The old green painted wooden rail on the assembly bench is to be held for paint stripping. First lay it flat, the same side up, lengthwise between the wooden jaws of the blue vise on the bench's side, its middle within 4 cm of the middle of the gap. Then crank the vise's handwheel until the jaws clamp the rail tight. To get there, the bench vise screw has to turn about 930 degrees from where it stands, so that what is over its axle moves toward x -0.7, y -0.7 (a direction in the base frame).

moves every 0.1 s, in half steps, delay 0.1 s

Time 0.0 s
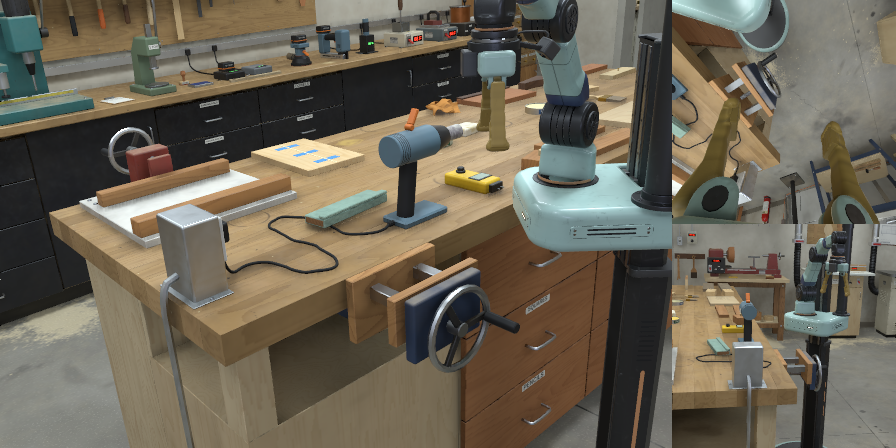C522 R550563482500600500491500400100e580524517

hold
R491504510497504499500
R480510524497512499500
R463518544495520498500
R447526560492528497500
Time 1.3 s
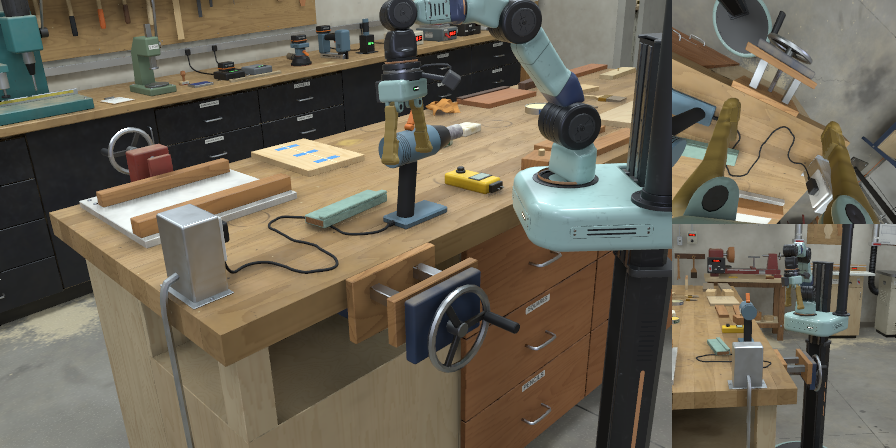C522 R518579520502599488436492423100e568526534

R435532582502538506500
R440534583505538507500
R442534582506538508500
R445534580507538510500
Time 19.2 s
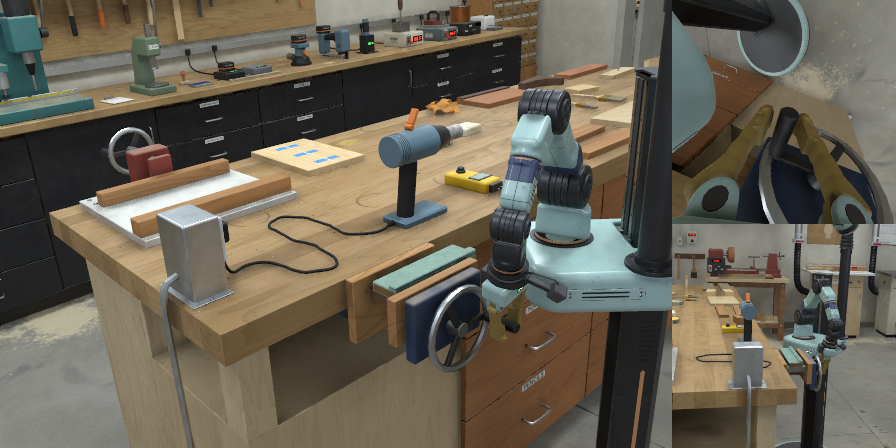C522 R561654497507596526426523437012e577559509

hold
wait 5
R498518501
R496538500
R489560494
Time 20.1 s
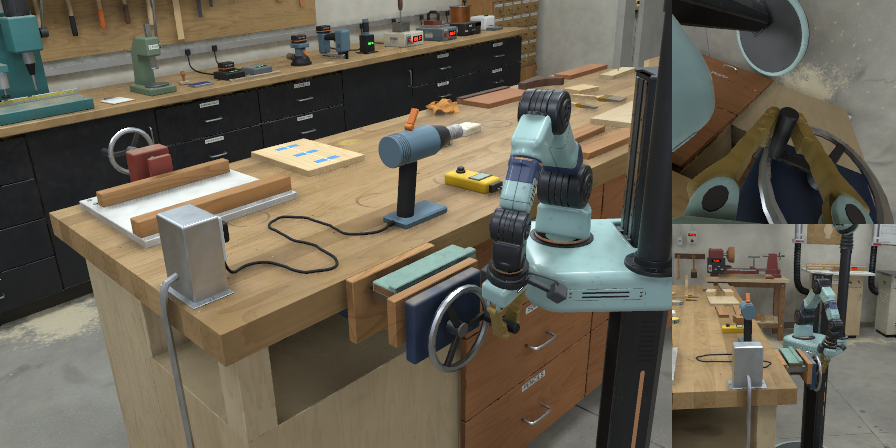C522 R561656497506596526425522437012e576561508

R478570485499500498510
R461570471497500499503
R446560456
R431530445498500501500
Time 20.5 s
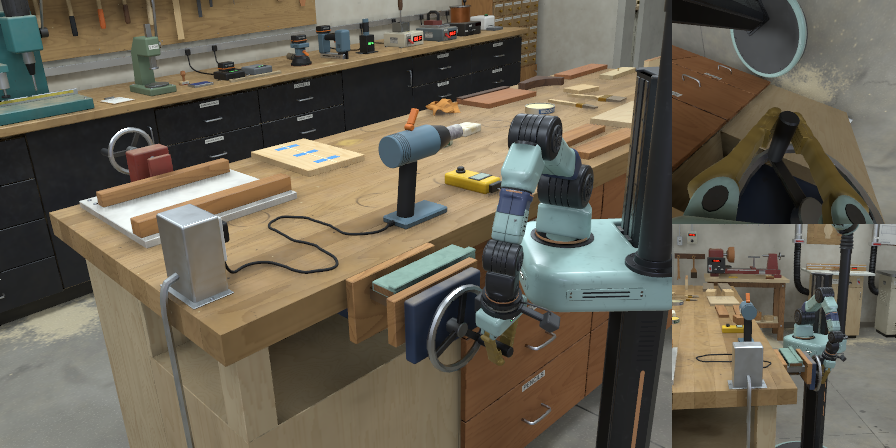C522 R556670493507596526425523437015e569574500

R426496440
R426464440
R432446444
R446432456
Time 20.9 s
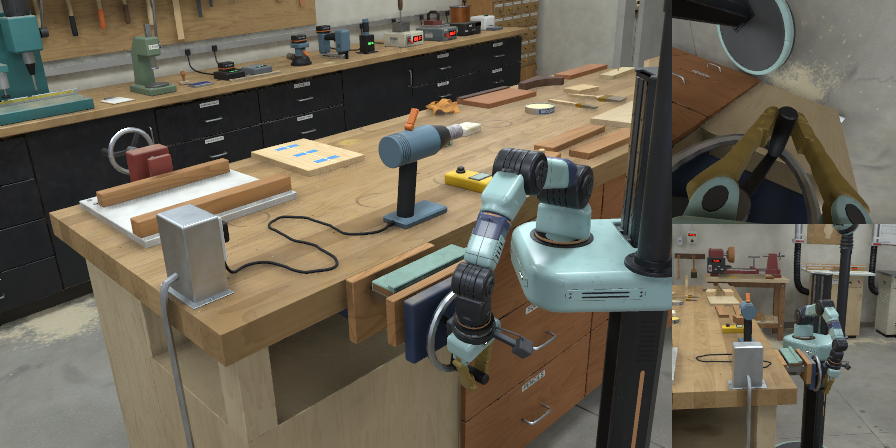C522 R542668482508596526425523438015e564584498

R462420468
R484410487
R502408504
R523414523
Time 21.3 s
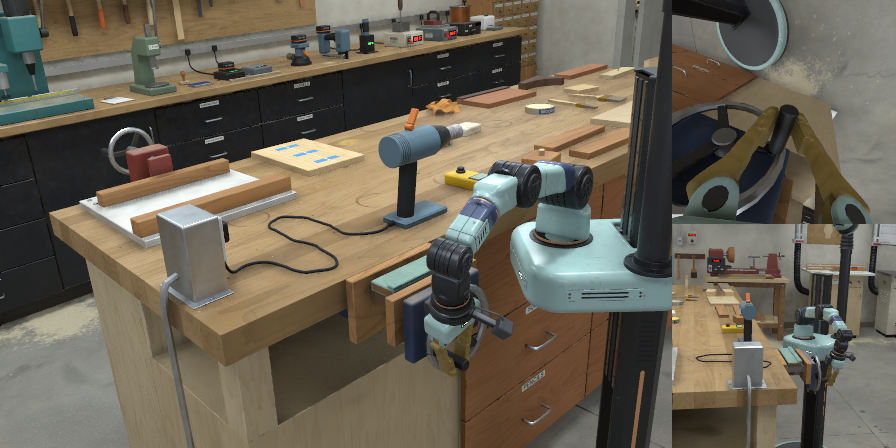C522 R535652476508596526425523437016e564582499

R539422535
R556442548
R567462558
R567484560
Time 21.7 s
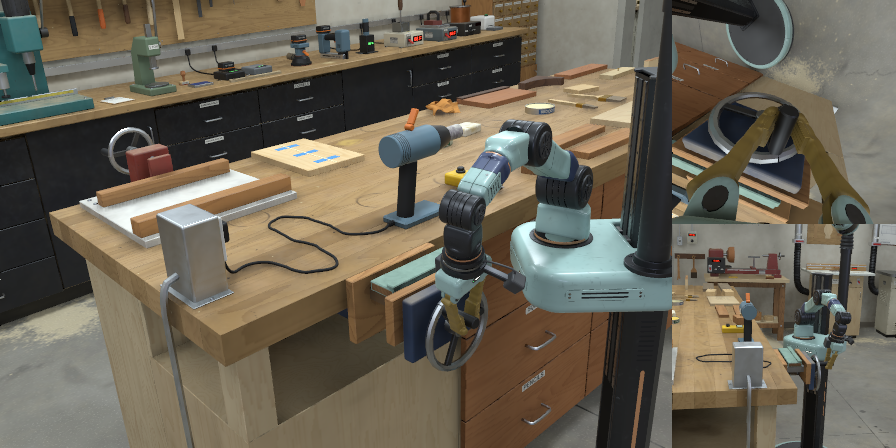C522 R543638484507597525426521437014e572564508

R561506556502500499485
R554524549
R547538543
R539552535
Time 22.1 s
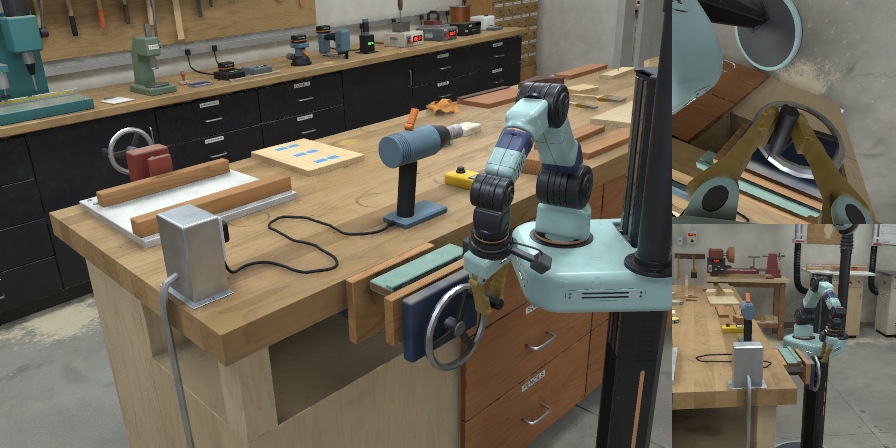C522 R555640494506597525426521436013e579556514

R532562530503502497500
R522570521
R512576512
R497586499
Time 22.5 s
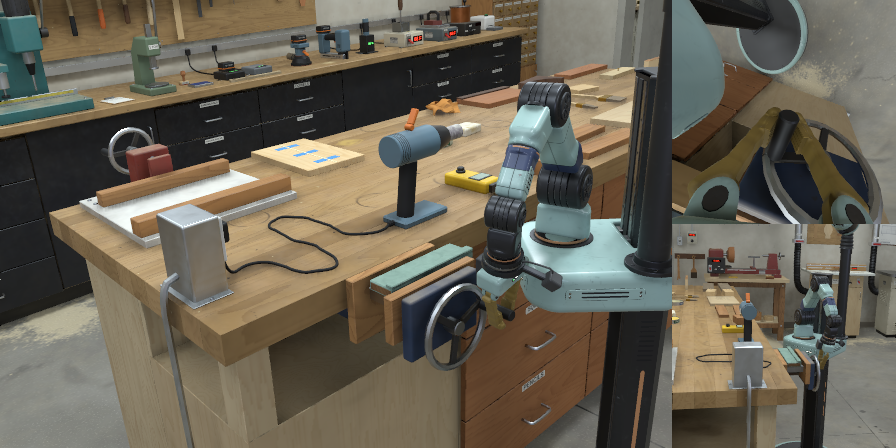C522 R560653499506596526425522437008e576560510

R481590486501500497506
R463584470
R449570457
R432538442
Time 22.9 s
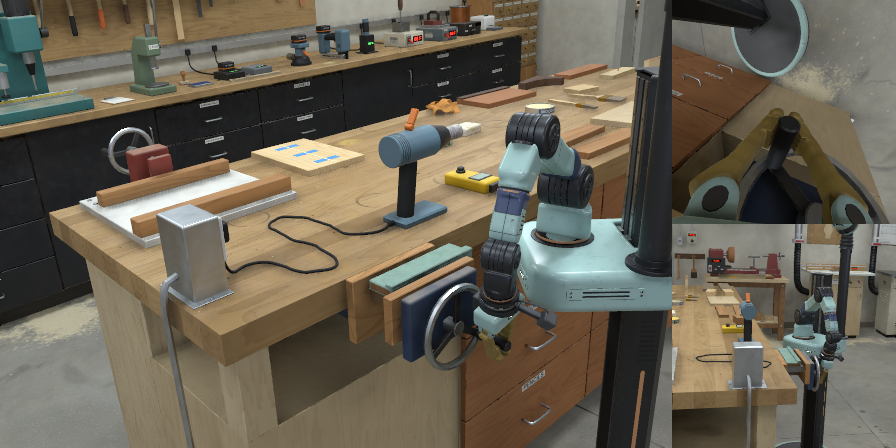C522 R556671496507596527425523438005e568574501

R426504438
R423468437
R429442441
R443424453
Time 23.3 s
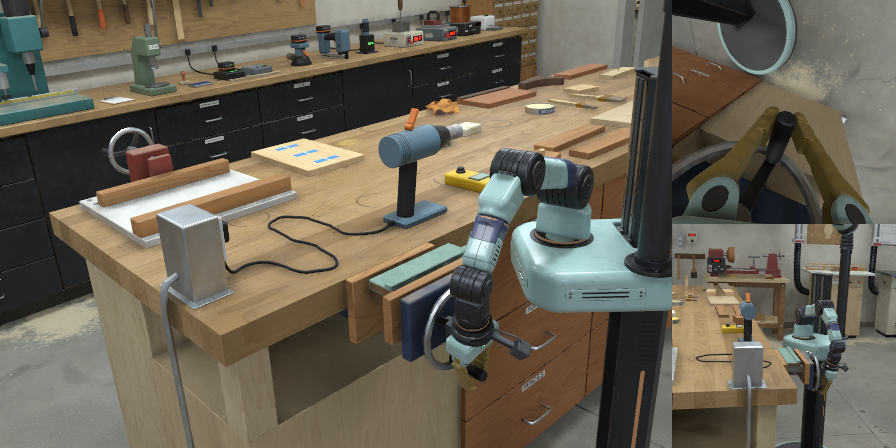C522 R541670484508596526425524438014e563584499

R456416464
R478410484
R496406500499500503500
R519412518
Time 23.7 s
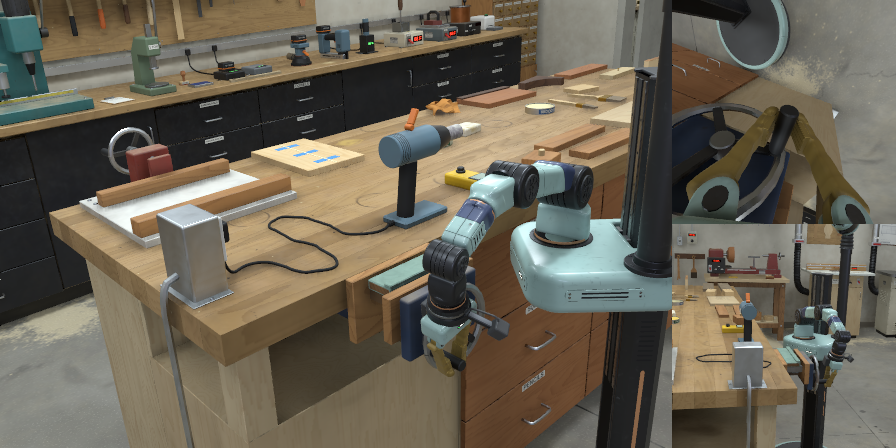C522 R533653478508596526426523437016e563583500

R535418531
R552436545
R564456557
R567478560
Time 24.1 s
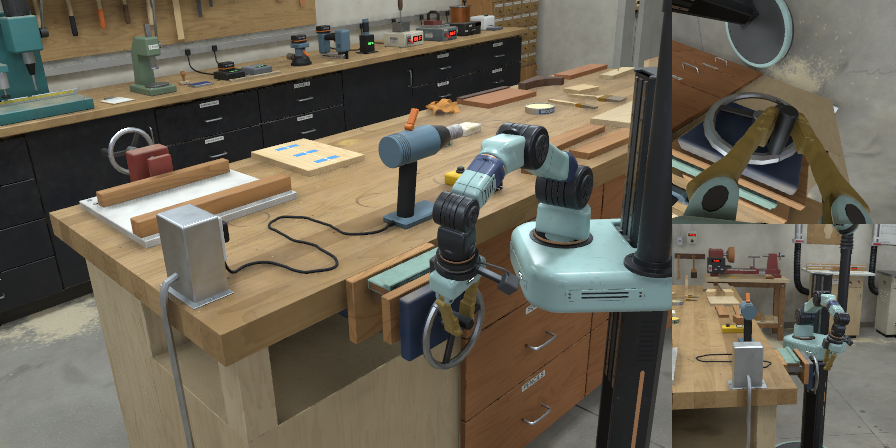C522 R541638484507596525425522437014e571564508

R564502557502500499486
R556520550
R549534544
R540548537
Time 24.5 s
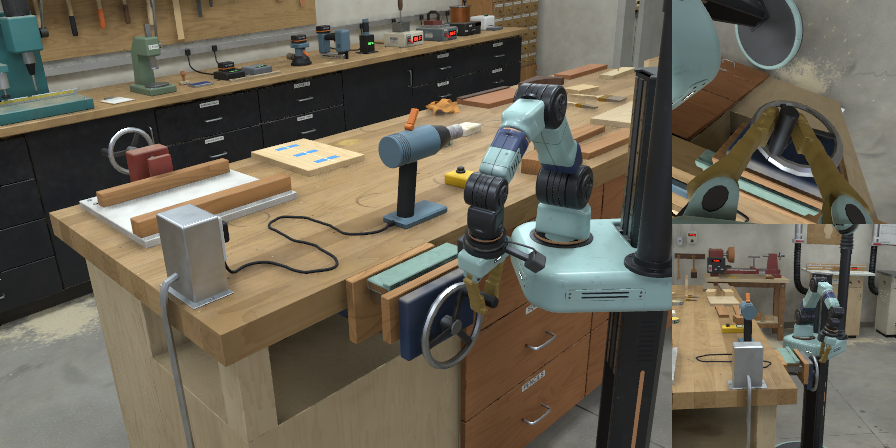C522 R553640495506597525425521437014e578556514

R534558533
R526568524
R515576515
R502584504
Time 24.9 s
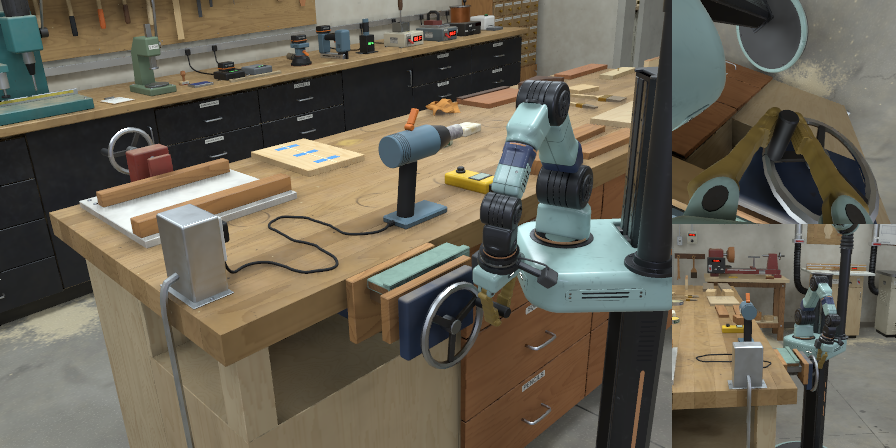C522 R559652500506596526425522437008e576559511

R485590491501500497506
R467588475
R451576462
R433546446498500501500
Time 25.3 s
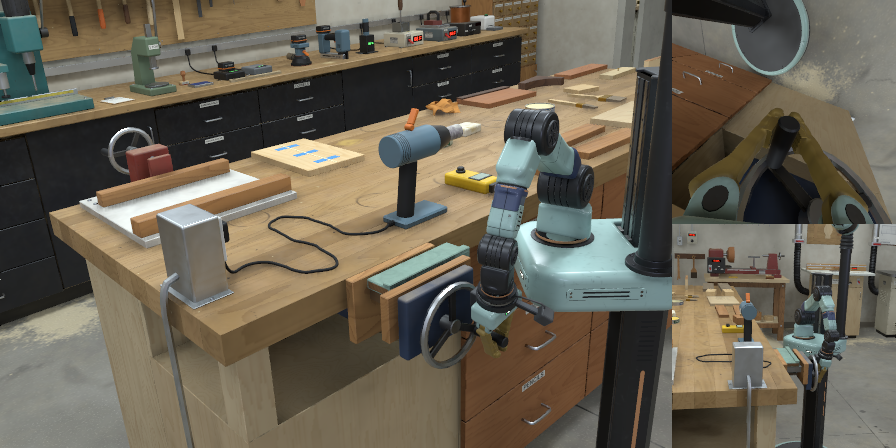C522 R556670498507596527426523437002e568573502

R426512438
R422474436
R428448440
R439430450
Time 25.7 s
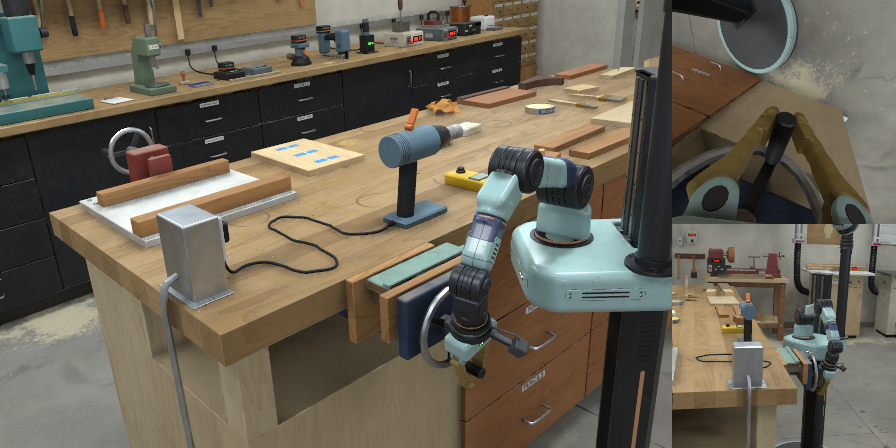C522 R541671486508596526425523438014e563583500

R451420462
R471412478
R491408493
R508416509
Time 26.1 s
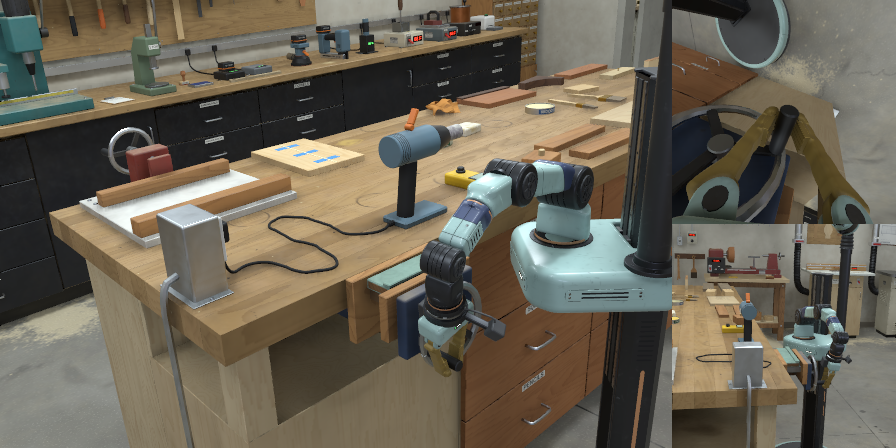C522 R532654479508596526425523437016e562583500

R521428519
R527446523
R529462527
R528472525
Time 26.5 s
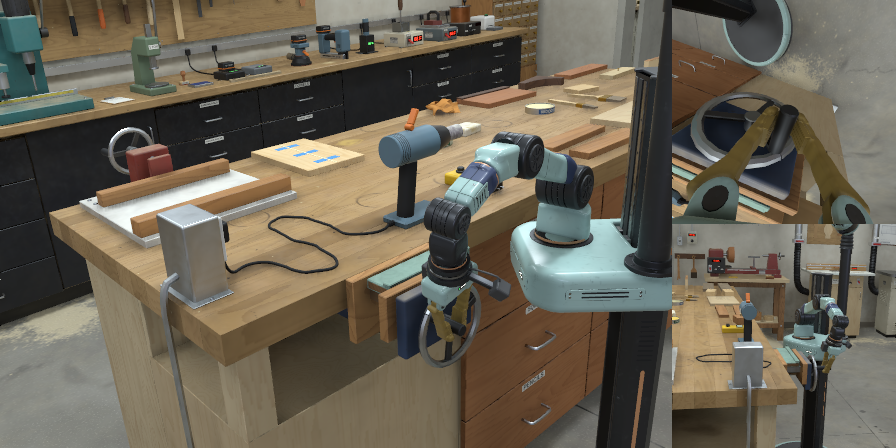C522 R536641483507596526425522437016e567571505

R524480520
R514490512
hold
hold
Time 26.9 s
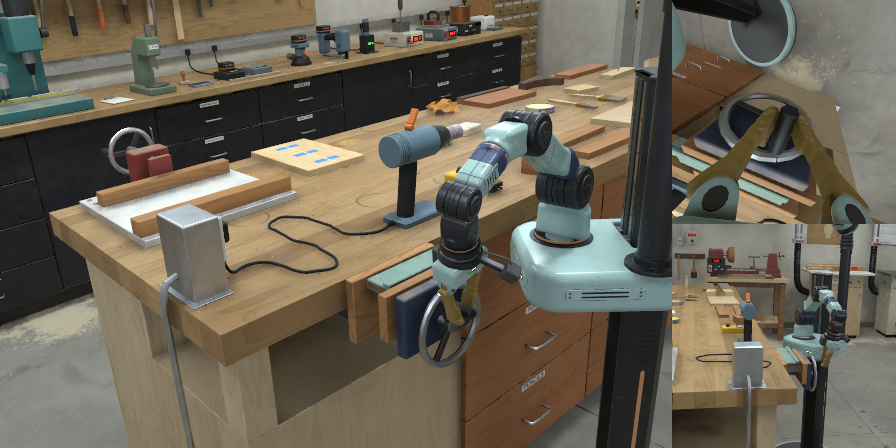C522 R540638486507596526426522437015e569567507

R514494512
R526490524
R542492536
R550498546500500500485
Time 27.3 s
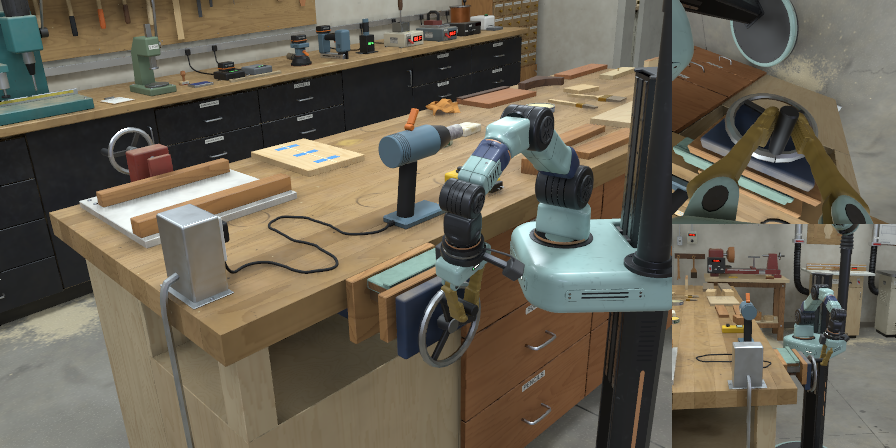C522 R543637488507596526426522437014e572562510

R554510549
R550524546
R543542540
R537556534
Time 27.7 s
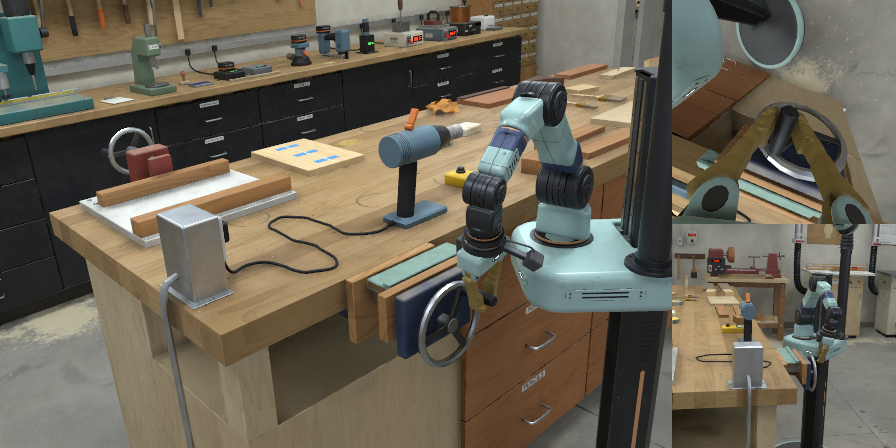C522 R553641497506597525426521437014e578556515

R529564527
R519572520
R508582509
R495588498
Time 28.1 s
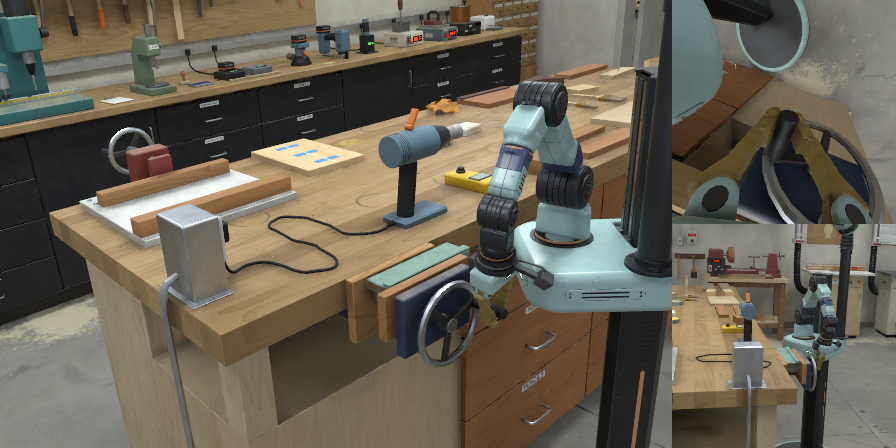C522 R558654502506596526426522437008e575560511

R475590482
R460584467499500498507
R446558456
R439530450500500500495
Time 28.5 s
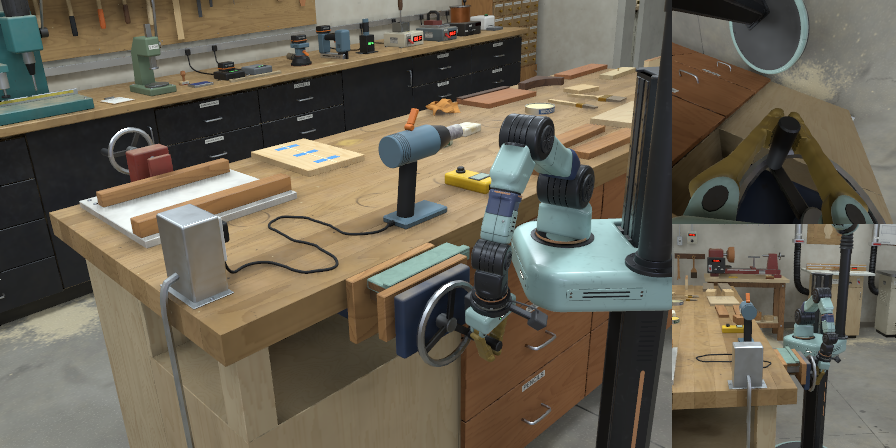C522 R553672498507596526426523437002e566574503

R443504453
R449488459
R462484468
R469488474
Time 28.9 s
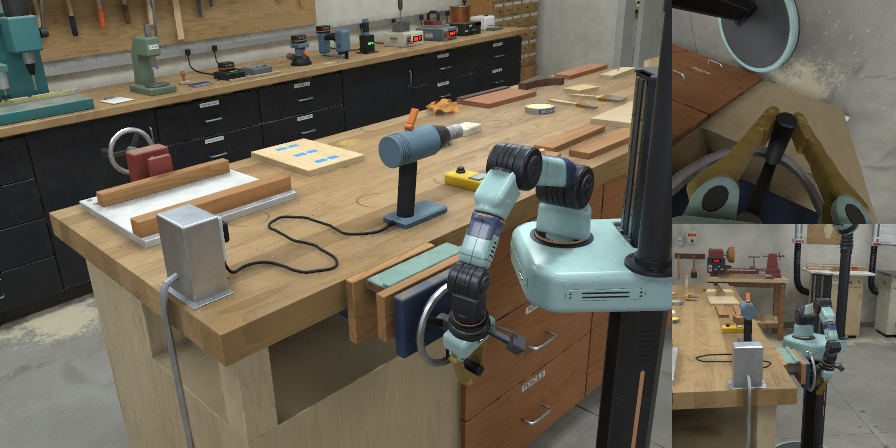C522 R543673490508596527425524438008e563581501

R473486479
R476482480
hold
hold
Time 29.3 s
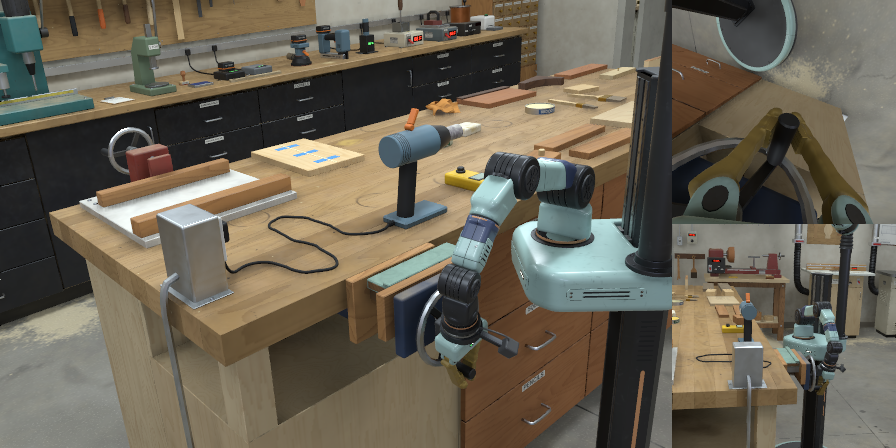C522 R541673489508596527425524438006e562584500

hold
R490492491
R497498499499498503540
R500500500499498503540
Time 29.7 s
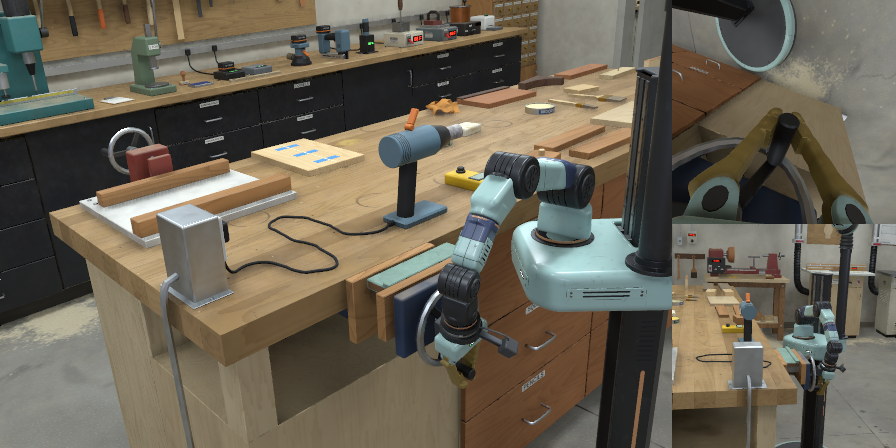C522 R541673488508596527425523438006e562582500

R500500500498498501540
R500500500498500501540
R498500501500500500540
R498500501500500500534
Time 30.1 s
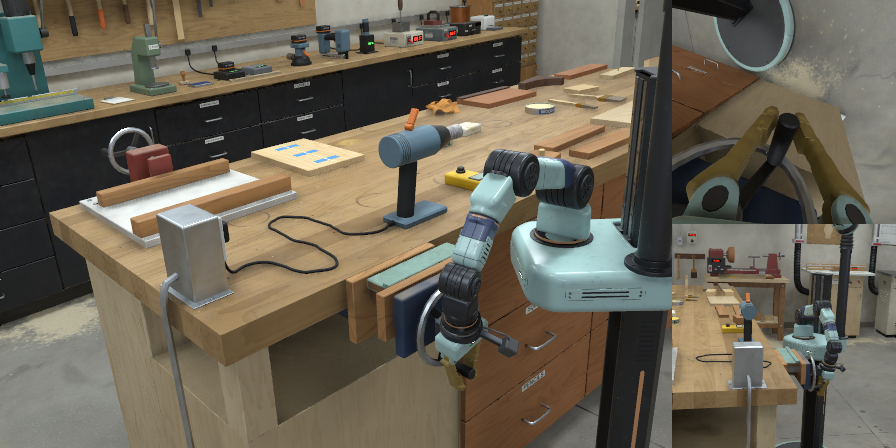C522 R541673488507596526425523438041e562582501

R500500500
hold
R500496500500498500506
R500488496
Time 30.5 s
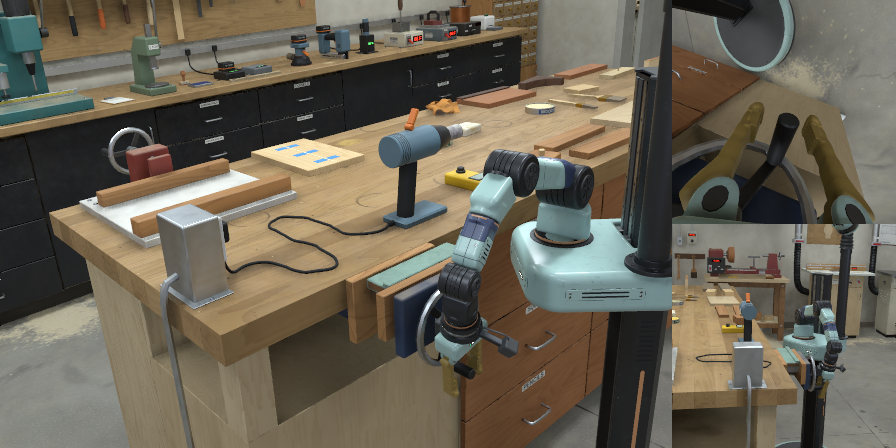C522 R541673488507596526426523437052e562582501

R501476491500500500503
R501462487
R501450482500500500503
R501448482
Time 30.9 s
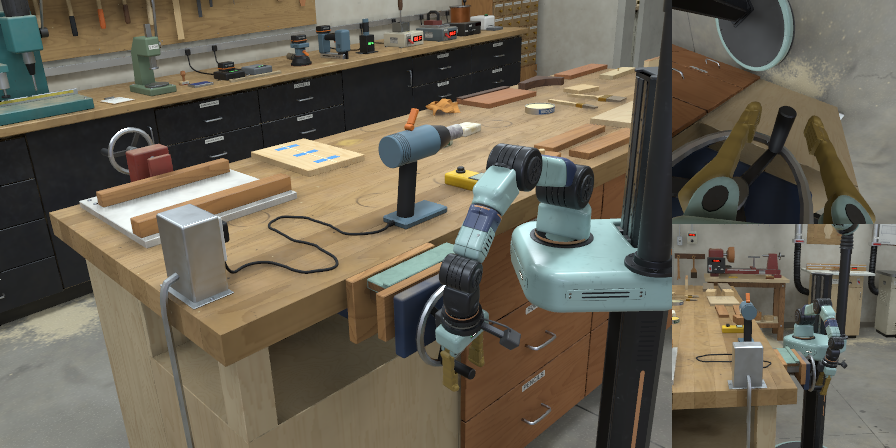C522 R541665486507596526426522437058e564578501

R500452485
R499460487
R500470489
R501484493
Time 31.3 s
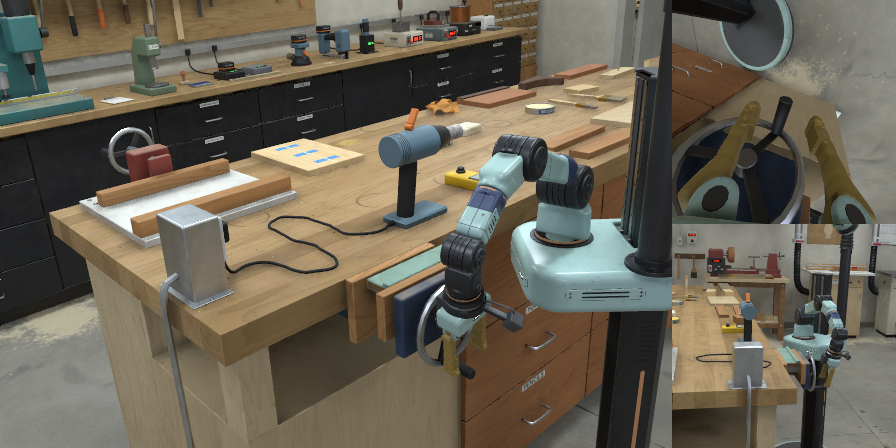C522 R541657483507596526426522437058e566576501

R501494497500500500503
R500500500500500500503
R501500502500500500503
R501500502500500500503
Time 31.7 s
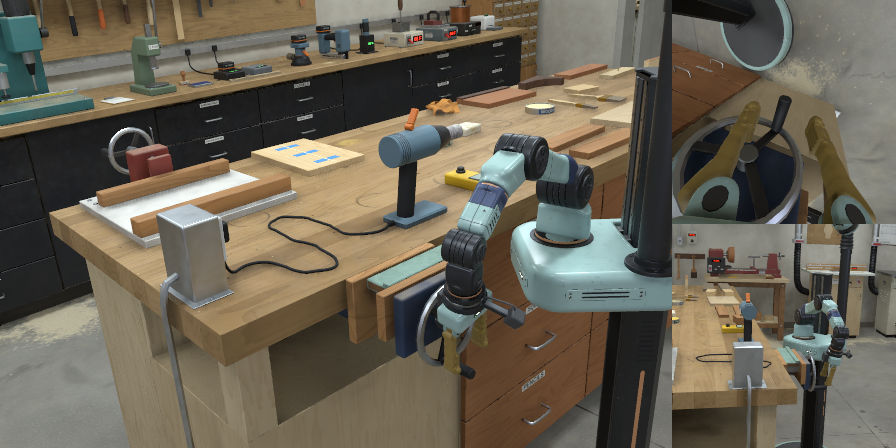C522 R541656482507596526426522437060e566575501

hold
hold
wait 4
R508490488500500500507
R517478473500500500518
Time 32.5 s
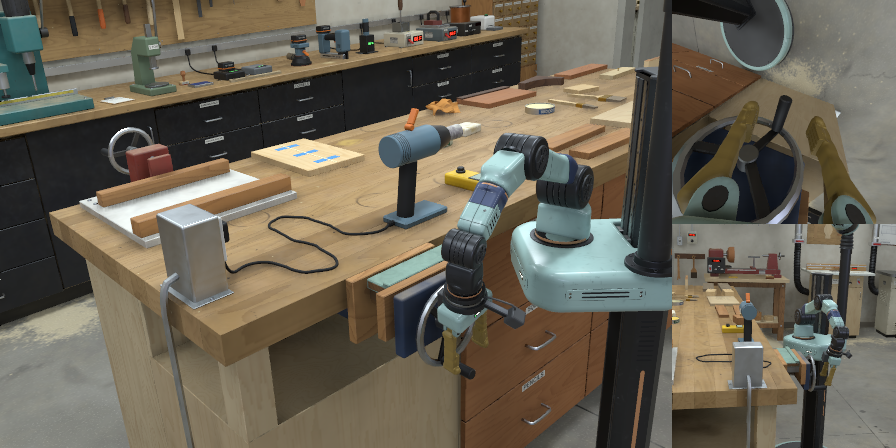C522 R541655482507596526426522437068e567575501

R524470464
R527466462500500500506
R524470466
R519478474
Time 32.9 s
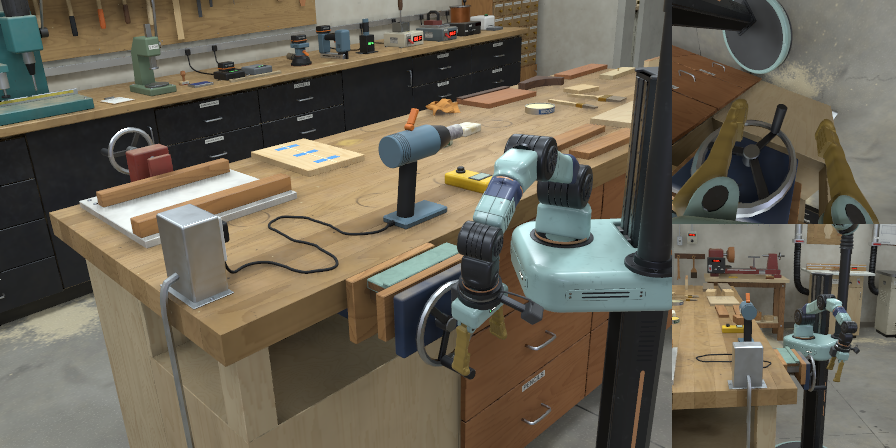C522 R546649474507596526426522437085e570575498

R512488486
hold
hold
hold
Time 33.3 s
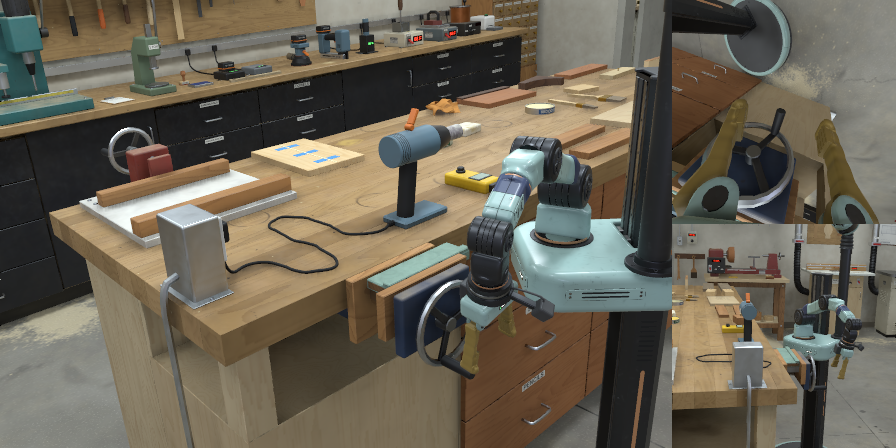C522 R548647472507596526426522437085e571576497

R500500500
hold
hold
hold
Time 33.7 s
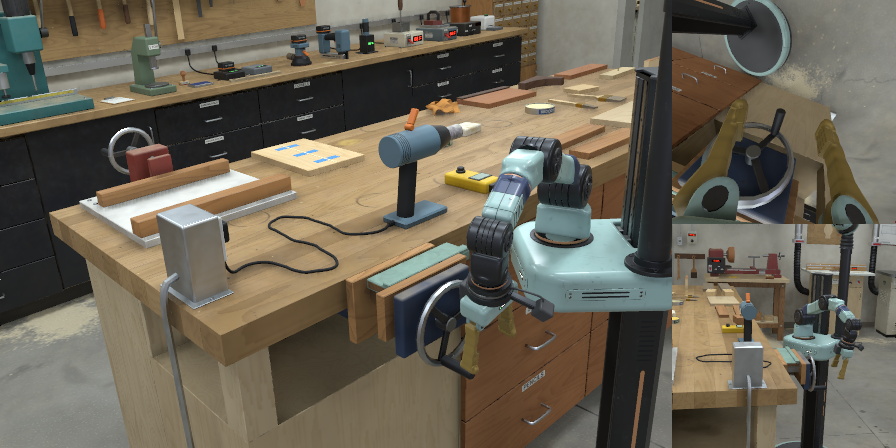C522 R548647472507596526426522437085e571576497

hold
hold
hold
hold
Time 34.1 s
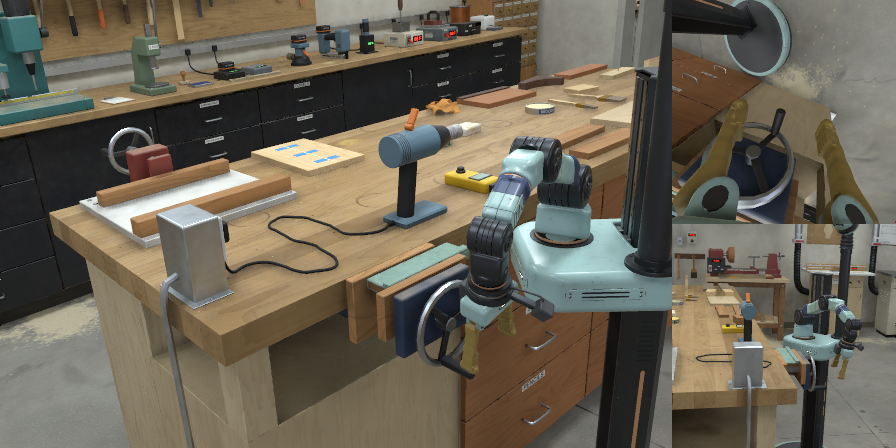C522 R548647472507596526426522437085e571576497

done
